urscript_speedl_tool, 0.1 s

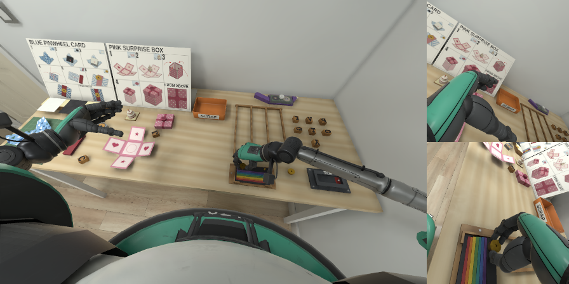R 120 571 261, 0 100 0, -86 0 51, 18, tips 15 30 123, 24 64 125, 6 63 124, -10 42 56, -22 41 51. L -280 333 303, 88 34 33, 33 4 -94, 96, tips 15 12 123, 21 -106 124, 4 -106 125, -13 -107 122, -28 -104 102. Base. Camera 618, 0 84 55, 100 0 0

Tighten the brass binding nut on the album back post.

speedl(in_tool([0.003, 0.002, 0.000, -0.01, -0.02, 1.88]), a=5) # right
rq_move(247) # right
set_thumb([-0.001, 0.018, -0.005]) # right
set_index([0.000, 0.000, 0.000]) # right
set_middle([0.000, 0.000, 0.000]) # right
set_ring([0.000, 0.000, 0.000]) # right
set_little([0.000, 0.000, 0.000]) # right
speedl(in_tool([0.000, 0.000, 0.000, 0.00, 0.00, 0.00]), a=5) # left
rq_move(0) # left
set_thumb([0.000, 0.000, 0.000]) # left
set_index([0.000, 0.000, 0.000]) # left
set_middle([0.000, 0.000, 0.000]) # left
set_ring([0.000, 0.000, 0.000]) # left
set_little([0.000, 0.000, 0.000]) # left
set_base([0.000, 0.000, 0.00])
